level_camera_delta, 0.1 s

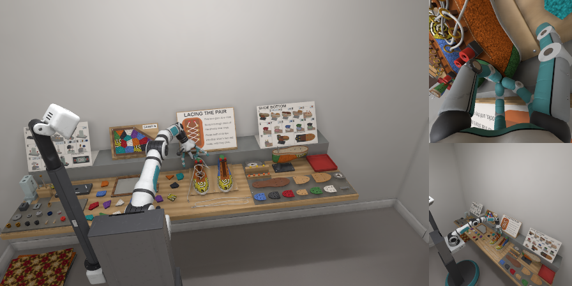R -182 1086 1567, 42 90 -7, -1 8 100, 7, tips 0 -11 132, 91 -30 144, 7 7 132, -9 10 133, -91 -30 144. Base. Camera 1203, -3 53 85, 100 5 0

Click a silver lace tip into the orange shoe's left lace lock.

R500500500500500500507t500496500i517495490m502504500r500503500l484495489 B500500500
